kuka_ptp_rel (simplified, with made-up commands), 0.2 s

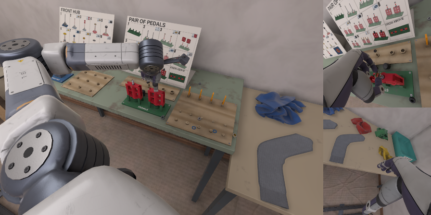R joints 62 101 -41 120 -89 71 -156, 425 -440 254, 0 0 -100, 100 0 0, 96, tips 15 -12 123, 21 106 124, 4 106 125, -13 107 122, -28 104 102. L joints 108 89 -109 127 52 -90 92, 436 459 121, 0 0 -100, -59 -81 0, 6, tips 18 -32 106, 18 -62 108, 6 -45 64, -10 -42 58, -22 -41 52. Torso joints 678. Base. Head 47 46. Camera 105 60 534, 47 51 -72, 74 -68 0

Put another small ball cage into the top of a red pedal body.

R: PTP_REL {A1 0.00, A2 -0.04, A3 0.04, A4 0.02, A5 -0.03, A6 0.05, A7 0.05}
L: PTP_REL {A1 -0.63, A2 -0.18, A3 -0.37, A4 -0.20, A5 -0.55, A6 0.67, A7 0.49}
L: GRIP(2.6)
